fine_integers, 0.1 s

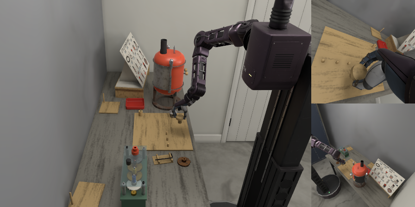R 320 -286 147, -6 8 -100, 82 -57 -9, 39, tips 13 11 105, 20 63 105, 5 63 105, -9 35 47, -18 35 43. Base. Camera 552 928 983, -7 -85 -52, -100 6 3
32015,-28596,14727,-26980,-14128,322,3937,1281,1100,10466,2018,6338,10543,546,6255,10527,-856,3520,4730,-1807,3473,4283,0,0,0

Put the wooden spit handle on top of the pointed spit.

30887,-31728,19182,-26847,-13905,387,2438,1378,2641,10265,1914,5510,10418,536,5423,10315,-866,3539,4705,-1750,3394,4345,12,-6,-2
